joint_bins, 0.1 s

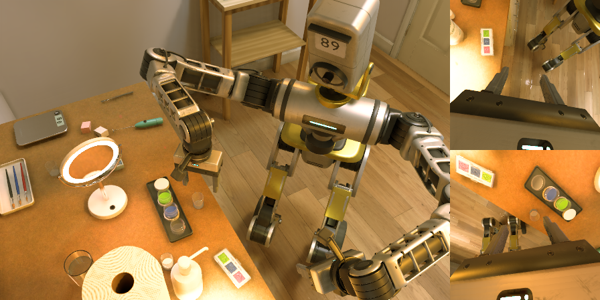R joints 133 57 -114 112 -65 93 -136, 381 -250 909, 0 0 -100, 12 -99 0, 72. L joints 107 23 -102 61 142 -97 84, 478 82 904, -42 -42 -81, -70 71 0, 66. Torso joints 224. Base. Camera 902 39 1706, -61 -26 -75, -39 92 0

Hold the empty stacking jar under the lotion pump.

124 129 127 126 125 126 123 124 124 133 130 135 133 137 138 135 128 128 128 128
